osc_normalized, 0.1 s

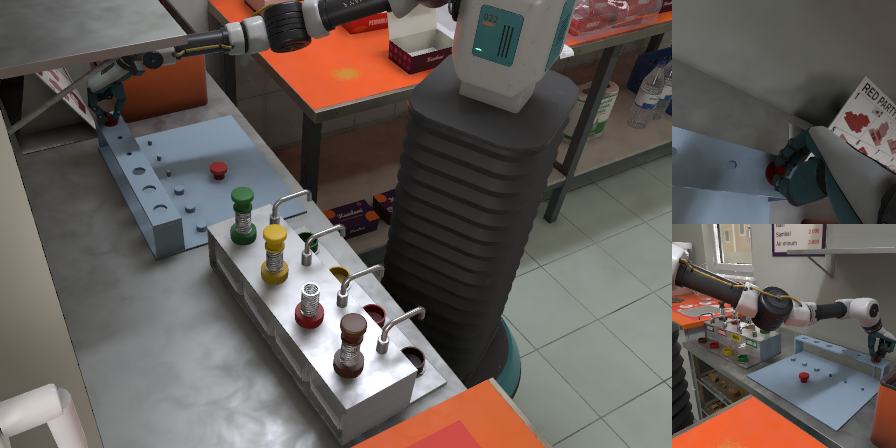R 393 -784 917, 0 0 -100, 67 -74 0, 5, tips 16 36 123, 23 59 125, 6 54 124, -10 40 62, -21 39 56. Base. Camera 1319 331 1834, -66 -35 -67, -52 85 7

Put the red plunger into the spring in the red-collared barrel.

[0.002, -0.001, 0.055, 0.000, 0.000, 0.000, 1.00, 0.000, 0.009, -0.003, 0.004, -0.006, -0.005, 0.000, 0.000, 0.000, 0.000, 0.000, -0.010, 0.000, 0.000, 0.000, 0.000, 0.000, 0.000]
